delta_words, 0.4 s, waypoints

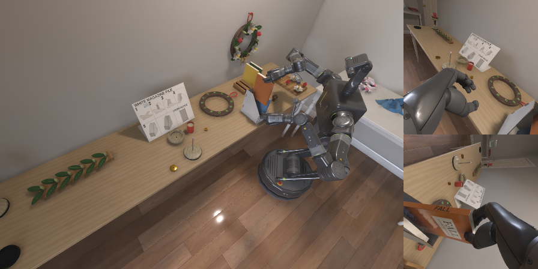R 489 795 1143, -43 69 58, -80 1 -60, 10, tips 15 35 124, 24 60 125, 5 60 125, -10 43 56, -22 42 51. L 437 846 848, -17 62 77, 98 0 22, 24, tips 15 -27 124, 24 -66 126, 7 -67 126, -10 -40 66, -21 -39 59. Base. Camera 1961, 3 78 62, 100 -4 0

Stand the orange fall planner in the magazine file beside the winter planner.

R left 4 down 96 near 3 tipaway 4 tipright 5 close 10t500529487i497484494m500485492r500500500l500500500 L right 0 tipaway 0 open 1t500500500i499500500m500500500r500500500l500500500 B500500500
